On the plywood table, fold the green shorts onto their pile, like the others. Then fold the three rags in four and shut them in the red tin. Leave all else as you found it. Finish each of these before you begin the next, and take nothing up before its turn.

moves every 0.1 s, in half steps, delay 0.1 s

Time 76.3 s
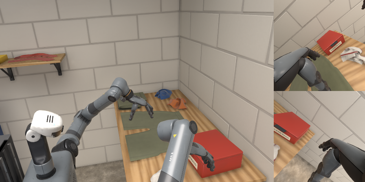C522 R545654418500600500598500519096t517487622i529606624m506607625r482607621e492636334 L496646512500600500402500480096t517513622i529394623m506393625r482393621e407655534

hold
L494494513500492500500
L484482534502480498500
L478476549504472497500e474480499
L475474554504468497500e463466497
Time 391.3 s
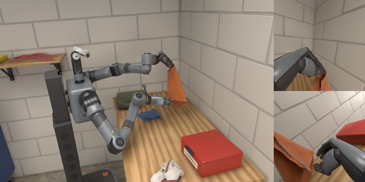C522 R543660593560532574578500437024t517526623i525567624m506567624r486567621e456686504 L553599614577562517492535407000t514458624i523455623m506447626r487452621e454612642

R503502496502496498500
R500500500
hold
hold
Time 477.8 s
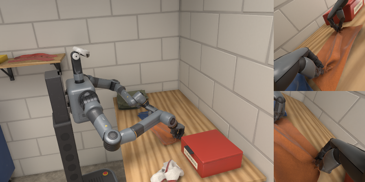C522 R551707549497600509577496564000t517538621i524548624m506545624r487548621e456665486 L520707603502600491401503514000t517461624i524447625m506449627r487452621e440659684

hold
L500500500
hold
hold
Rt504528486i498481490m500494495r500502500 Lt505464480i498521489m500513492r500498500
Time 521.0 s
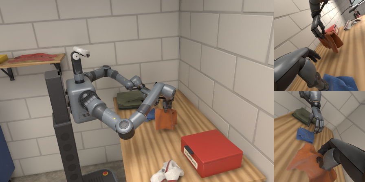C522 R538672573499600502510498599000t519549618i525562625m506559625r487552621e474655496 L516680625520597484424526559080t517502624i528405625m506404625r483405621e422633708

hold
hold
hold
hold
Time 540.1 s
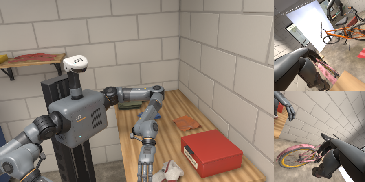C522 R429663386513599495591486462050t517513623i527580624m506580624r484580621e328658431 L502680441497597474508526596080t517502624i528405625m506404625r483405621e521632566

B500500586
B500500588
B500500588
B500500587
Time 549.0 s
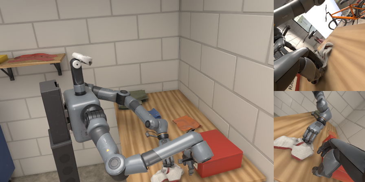C522 R550691457499600509495491599046t517516623i526578624m506577624r485578621e469658427 L528709487515597480497521598007t517463623i525439624m506440624r487444621e466647586

L501502506504500503500t501486495i499508497m500505498e503484494
L499502504504500503500t503474488i499516494m500509496e503484494
L499502504504500501500t505468482i498519492m500511495r500501500e502484498
L501502506
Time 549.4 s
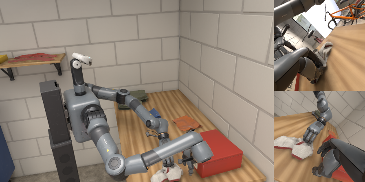C522 R550691457499600509495491599046t517516623i526578624m506577624r485578621e469658427 L527709487513598482496518598000t517457621i524443623m506442623r487445621e467644585

L499502506
L499502506i499518492m500511496r500501500
L501502506t506471484r500501500
L501502506
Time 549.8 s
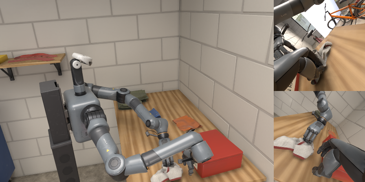C522 R550691457500600509495491599046t517516623i526578624m506577624r485578621e469658427 L527709489513598483496518598000t517456620i524443623m506443624r487446621e467643586

Lt506470483i498519491m500511495r500501500
Lm500512495r500501500
Li498520491
Lr500501500
hold
R500500500
hold
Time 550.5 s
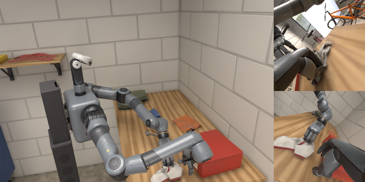C522 R550691457500600509495491599046t517516623i526578624m506577624r485578621e469658427 L528709489513598483496518598000t516456621i524443624m506443624r487448621e467643586

hold
L499492504500498500500
L499482506498496500500
L499476508496496501500
L497474510494494499500t506470483i498520491
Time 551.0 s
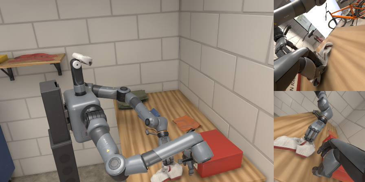C522 R550691457499600509495491599046t517516623i526578624m506577624r485578621e469658427 L527706490513597482494519598000t517456621i524443624m506443624r487448621e468641589

L492468517490490501500r500501500
L487462524486488502500m500512494e500462557
L484458528486486502500i498521490e499454555
L484460530486486504500t506469482m500513494e495452553
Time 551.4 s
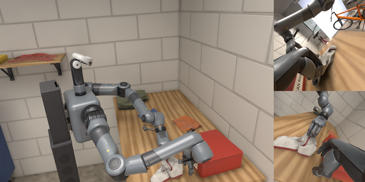C522 R550691457499600509495491599046t517516623i526578624m506577624r485578621e469659427 L525698495515596475486528595000t517456621i524443624m506443624r487448621e468634600

L484466530486486504500e492444543
L482472531486486502500e490422530
L480476531486486502500e483384496
L484476532486486502500e477366465
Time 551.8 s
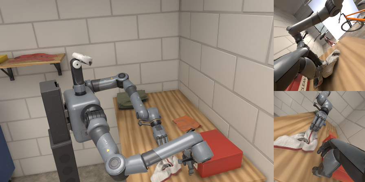C522 R550691457499600509495491599046t517516623i526578624m506577624r485578621e469658427 L522691501516593466476537590000t517456621i524443624m506443625r487448621e465615605

L493484523492490501500
hold
L500500502
hold
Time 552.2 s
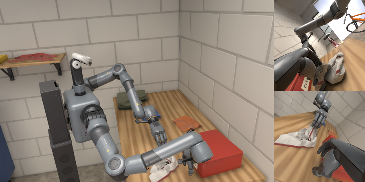C522 R550691457499600509495491599046t517516623i526578624m506577624r485578621e469658427 L521689504517591463472540587000t516456621i524443624m506443625r487449621e463605601

hold
hold
L497482508498496500500
L494466519498494500500
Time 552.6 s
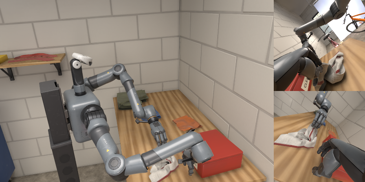C522 R550691457499600509495491599046t517516623i526578624m506577624r485578621e469658427 L521687504517591463471541586000t516456621i524443624m506443625r487449621e462603601

L493456525498494500500
L493456523498494500500
L495458523498492500500
L495458523498492500500
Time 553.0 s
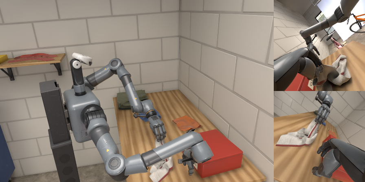C522 R550691457499600509495491599046t517516623i526578624m506577624r485578621e469658427 L519678509520591462466542584000t516456621i524443624m506443625r487449621e457593603

L495458521500494502500
L495456523500494502500
L495454523498494502500
L497454523499494504500
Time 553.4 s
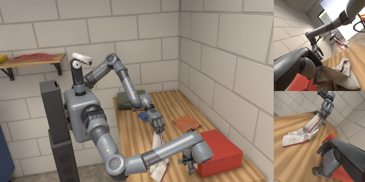C522 R550691457499600509495491599046t517516623i526578624m506577624r485578621e469658427 L518668514520590462462543582000t516456621i524443624m506443625r487449621e452586607

L497452523499494504500
L497456523498494502500
L498474512
hold
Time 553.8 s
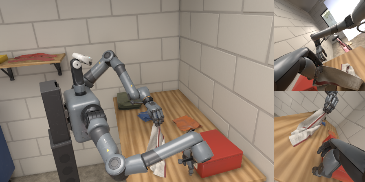C522 R550691457499600509495491599046t517516623i526578624m506577624r485578621e469658427 L518660518520590462458543580000t516456621i524443624m506443625r487449621e447583613

L500500500
L500500500
hold
hold
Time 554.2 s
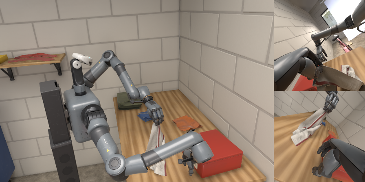C522 R550691457499600509495491599046t517516623i526578624m506577624r485578621e469658427 L518660518520590462458543580000t516456621i524443624m506443625r487449621e447583613

hold
hold
hold
hold
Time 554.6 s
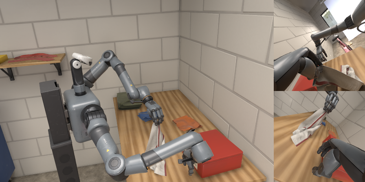C522 R550691457499600509495491599046t517516623i526578624m506577624r485578621e469658427 L518660518520590462458543580000t516456621i524443624m506443625r487449621e447583613

hold
hold
hold
hold
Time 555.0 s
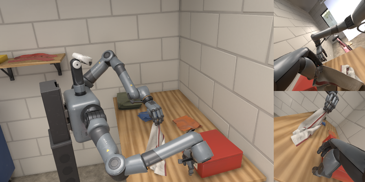C522 R550691457499600509495491599046t517516623i526578624m506577624r485578621e469658427 L518660518520590462458543580000t516456621i524443624m506443625r487449621e447583613

R497490508t500495500i500505500m500506500r500505500 L508502517502502502500
R496480517 L519504534504504501500
R495476525 L529504549502504502500
R495476525 L529504551502504502500
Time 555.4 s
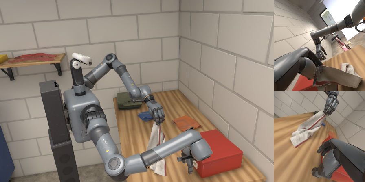C522 R549688459500600509495491599055t517512623i527582624m506583624r484583621e468658427 L521661524518592464459540582000t516456621i524443624m506443625r487449621e450597626

R495478521 L527506551504504501500
R493476521 L524508543504504501500
R489474538500502500500 L517520536504504499500
R486472558500504500500 L512532533506502497500
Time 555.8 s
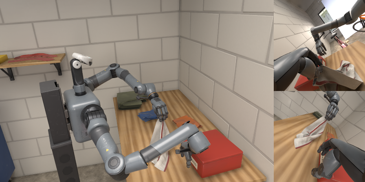C522 R548683466500600508495492600055t517511623i527583624m506583624r484583621e468657427 L526664534516593467461537584000t516456621i524443624m506443625r487449621e451614635

R483472569500504500500 L510538533507502495500
R483472567500504500500 L504540530507502495500e497514508
R486482560502504500500 L485538520505500495500e489488510
R489492556502504500500 L465536511505498495500
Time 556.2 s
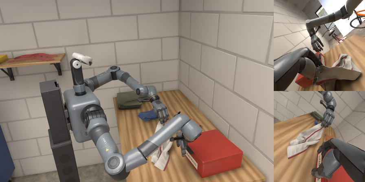C522 R545677480500600508498492600056t517511623i527583624m506583624r484583621e468657427 L527672540519594471463534586000t516455621i524443624m506443625r487449621e449616638

R491496552502504500500 L457532508507498495500
R492494545500504500500e504494499 L461530507505496495500e486428484
R493496541500504500500 L460528505504498497500e486476504
R495498537 L460524503504500497500
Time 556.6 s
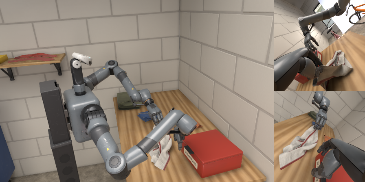C522 R543676490500600508502492600056t517511623i527583624m506583624r484583621e469656427 L518679542523594475463532587000t517455621i524443624m506443625r487449621e446606637

R495498537502504500500 L469522506503498496500
R493498541 L469522508503498496500
R493504541500506500500 L464526505504500497500
R494508543500508500500 L460528503504500497500
